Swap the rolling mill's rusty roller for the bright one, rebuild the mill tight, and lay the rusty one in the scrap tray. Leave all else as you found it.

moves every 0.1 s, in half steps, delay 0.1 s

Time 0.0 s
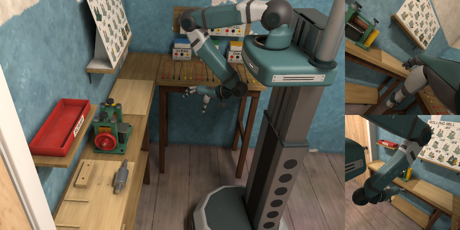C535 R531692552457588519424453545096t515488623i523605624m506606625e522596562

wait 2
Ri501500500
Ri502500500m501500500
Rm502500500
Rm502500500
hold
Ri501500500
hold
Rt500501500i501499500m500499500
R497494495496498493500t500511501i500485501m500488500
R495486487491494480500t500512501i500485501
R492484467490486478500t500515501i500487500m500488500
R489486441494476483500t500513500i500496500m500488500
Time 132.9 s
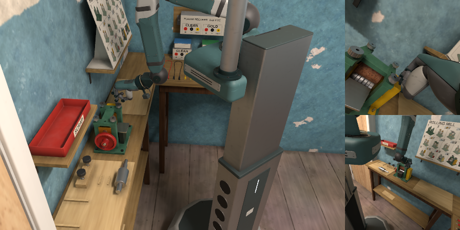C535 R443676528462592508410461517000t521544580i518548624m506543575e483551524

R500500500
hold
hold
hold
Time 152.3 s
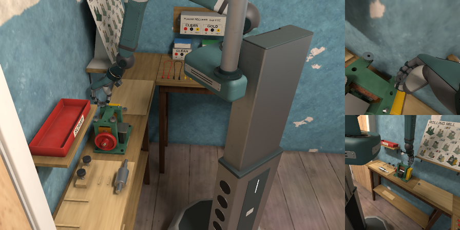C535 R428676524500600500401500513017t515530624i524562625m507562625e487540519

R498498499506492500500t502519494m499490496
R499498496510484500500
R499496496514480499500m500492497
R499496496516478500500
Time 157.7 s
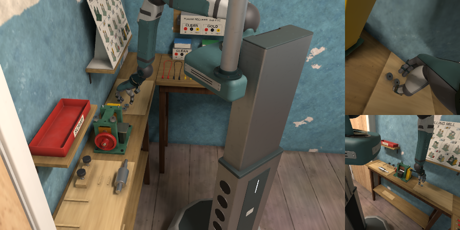C535 R446702570502599514405498531036t515521624i524573625m506572625e489566550

R507434420492498510500
R506436418492498508500
R506440418492496508500
R506450422491496506500
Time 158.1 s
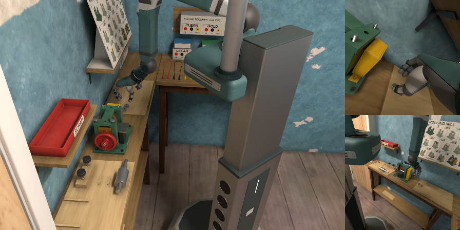C535 R447688553495600508405492530036t515521624i524572625m506572625e488551541

R503458427491496506500
R503466435491496506500
R503470437493496504500
R500470424490494502500
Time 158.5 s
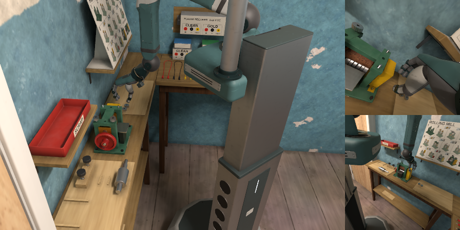C535 R448679538490599502405489528036t515521624i524572625m506572625e488542531

R496470410488492501500
R492474403487490497500
R489480398486490495500
R487486398488490493500
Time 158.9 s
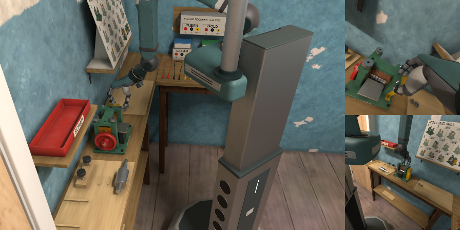C535 R447672518490599493403492523036t515521624i524572625m506572625e489536520

R487494404489490490500
R489504422492492492500
R492514442495494495500
R494520468
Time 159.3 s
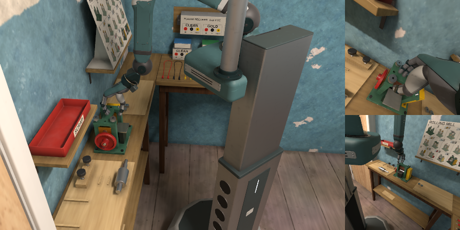C535 R444672499497599485401499516036t515521624i524572625m506572625e489534508

R499520488498500499500
R501512498
hold
hold
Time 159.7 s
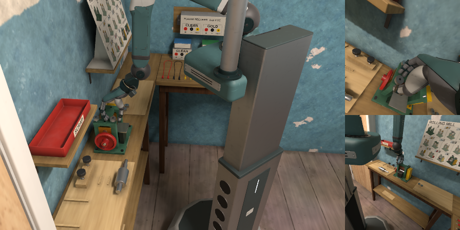C535 R444676497498599484401500516036t515521624i524572625m506572625e488537505

Rt500505500i500495500m500495500
hold
Rm500495500
Rt500504500i500495500m500495500
Rt500504500m500495500
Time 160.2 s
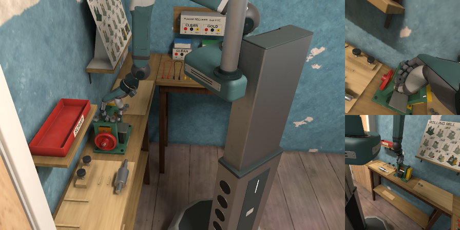C535 R444676497498599484401500516027t515526624i524568625m506568625e488537505

Rt500504500i500495500m500495500
Rt500502500i500495500m500494500
Rt500499500i500495500m500499500
R500500500t500504499i499499500m500498499
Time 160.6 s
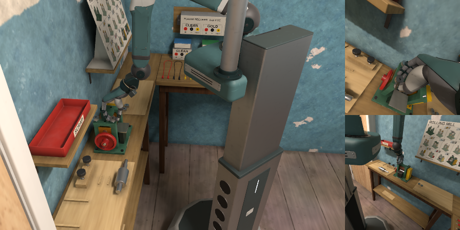C535 R444675497498599484401500516020t515528625i524563625m507563626e488537505

Rt501513497i499497499m500495498
Rt502520494i498494497m499492496
Ri499493497
R500500500502498500500i499492497m499490496
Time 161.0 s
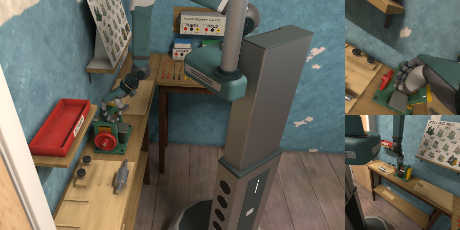C535 R444675497498599484401500516017t515530624i524562625m507562626e488537505

R498498500506492500500t501517495
R498498499512484499500
R499496496514480499500t500518494
R499494496516478500500t501520494i498491498m500490496
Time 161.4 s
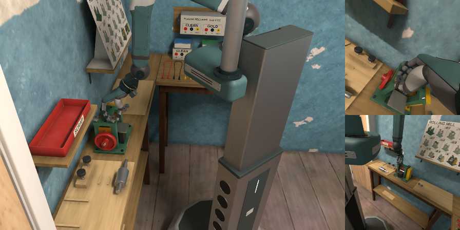C535 R444676497499599488400500509017t516530624i524561625m506562625e488537505

R500494498515478501500
R500494498513484501500
R500496500506490500500i498491497
hold
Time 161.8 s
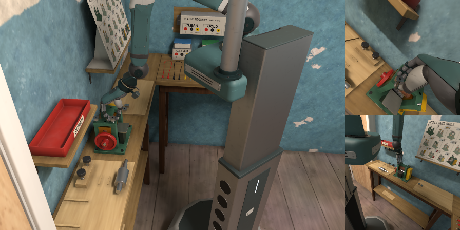C535 R444674496500600499400500494016t516530624i524561626m506562626e489535504

hold
R500488492500498500500
R501480477500496500500
R504494450499488502500
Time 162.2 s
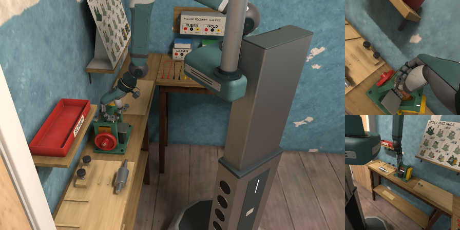C535 R444673496500600500400500492016t516530624i523561626m506562626e489534503

R506516422500482502500
R504528408500480500500t500520494i499491497
R503532404498480500500
R504536406499480502500
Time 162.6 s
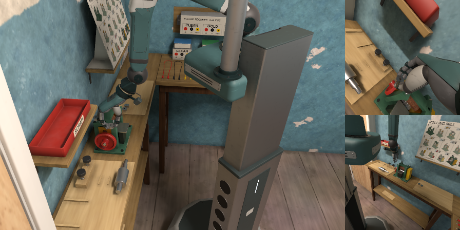C535 R444675481499600500402499480016t516530624i523561626m506562626e489537494

R501538411500480502500
R498538424500484500500
R498534435500488500500
R497534437500488500500
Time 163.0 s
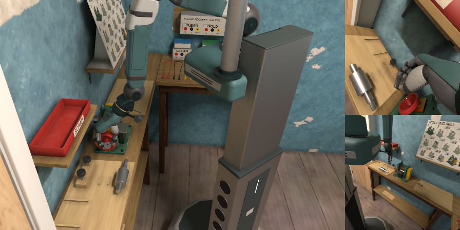C535 R444684462499600500406499466016t515530625i524561625m506562626e488545482

R495538431500488500500
R495542421500486500500
R495546415500486500500
R494546411500486500500
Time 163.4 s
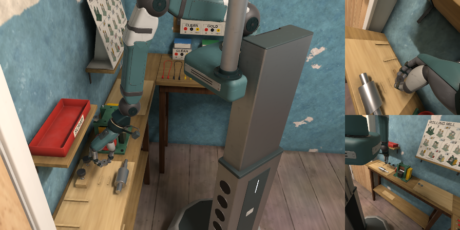C535 R443693447499600500410500456016t515530625i524561625m506562626e489555473

R496544410500486500500
R497542412500486500500
R494540419500488500500
R496540441498492500500
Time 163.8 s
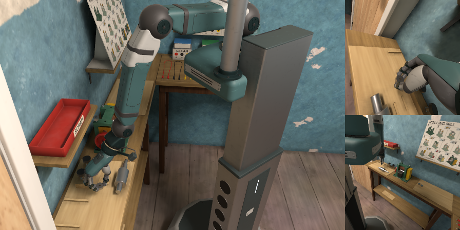C535 R441703428500600500415500447016t515530625i524561625m506562626e491568464

R500540465498494500500
R502532485
R501520496
R500510500
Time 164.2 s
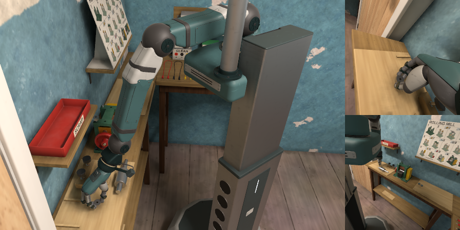C535 R441711419501600500418501443016t515530625i524561625m506562626e493579460

hold
hold
R502502500500500500500t501510497i499496499m500495498
Rt500499500i500499500m500499500
Rt500498500i500502500m500502500
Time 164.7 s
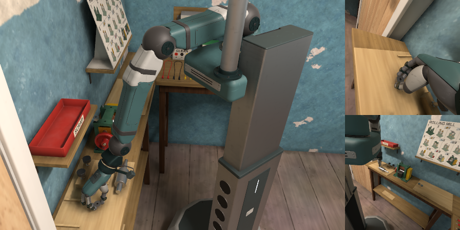C535 R440712419500600500418500443017t514530625i524561625m506562626e493580460

Rt500496500i500504500m500504500
Rt500492500i500510500m500510500
Rt501493500i500509500m500509500
Rt501496500m500505500
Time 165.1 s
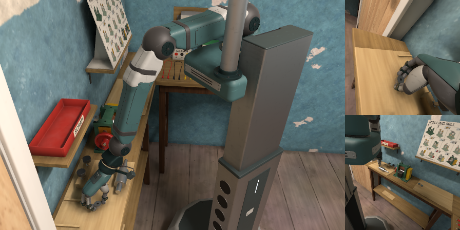C535 R441713419500600500418500443026t514525625i524565625m506567626e493581460

Rt501500500i500502500m500502499
Rm500499499
hold
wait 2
R498478509498502500500t500499500i500501500m500501500
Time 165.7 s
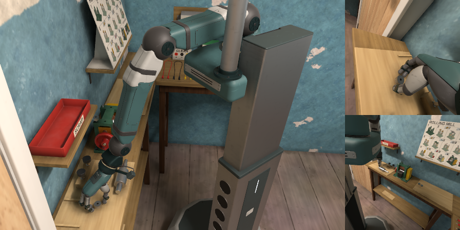C535 R441713419500600500418500443034t515522625i524571625m506571625e493581460

R495456522497504503500
R492454549493512506500
R487460580490520509500
R482464595488524509500
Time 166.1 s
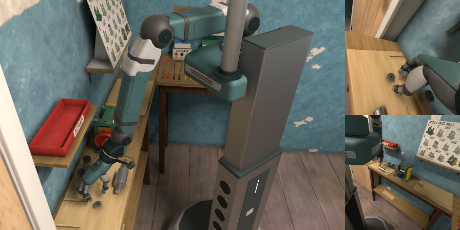C535 R439704427497600496414495449036t515521625i524572626m506572625e492573463

R481462597488524511500
R480458596489524513500
R479454592489524515500
R478452588487522515500
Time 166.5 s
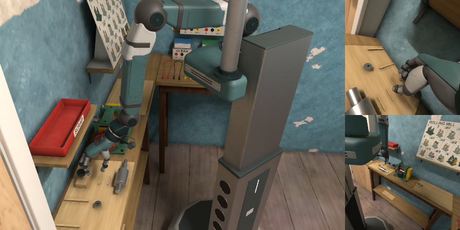C535 R435695447486598488408483466036t515521625i524572626m506572625e487564473

R479452583489522515500
R482456570491518515500
R484460560493516514500
R482458562493516512500
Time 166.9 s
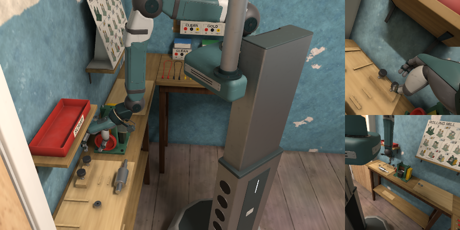C535 R430685463473595483406470482036t515521625i524572626m506572625e484557484

R480454569492518510500
R482456579494520501500
R486458584496522491500
R490468577497520480500
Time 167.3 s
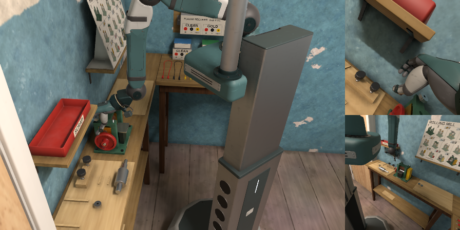C535 R426675479467593483406466497036t515521625i524572626m506572625e483551493

R494480565498518474500
R497488554499516469500
R497494548498514467500
R498504544499512471500
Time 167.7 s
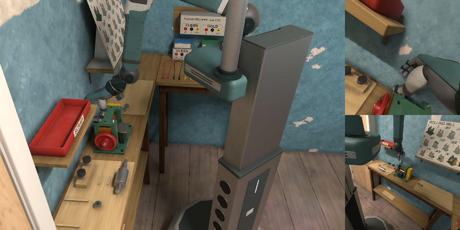C535 R426671492484597484402486511036t515521625i524572626m506572625e486541502

R501514537501510477500
R501518520501506485500
R500520508
R499512502
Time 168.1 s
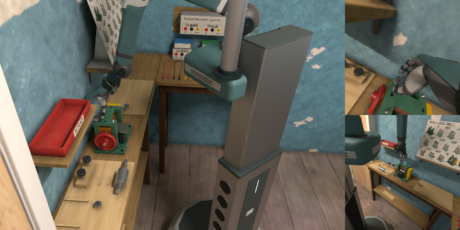C535 R427674498498599484401500517036t515521625i524572626m506572625e486539506

hold
hold
Rt500506500i500495500m500495500
hold
Rt500506500i500494500
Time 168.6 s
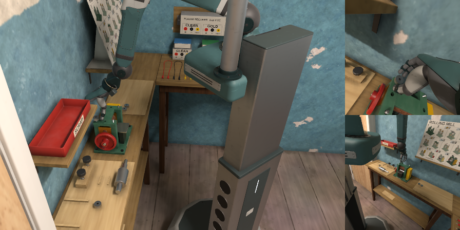C535 R426675498498599484401500517031t515524625i524570626m506570625e486541506

Rt500506500i500494500m500495500
Rt500505500i500494500m500495500
Rt500500499i500494500m500495500
R500500500m500495500
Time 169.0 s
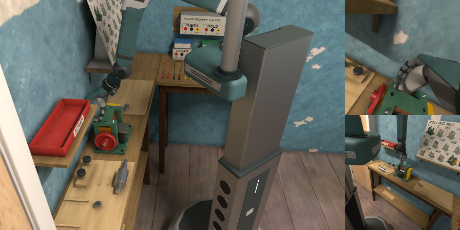C535 R427675498498599484401500517020t515528625i524563626m506564625e486541506

Ri500499499m500495500
R500500500500500500500m500495500
R502500500t500503499i499497499m500499499
R502500500t501511498i499493499m500497498
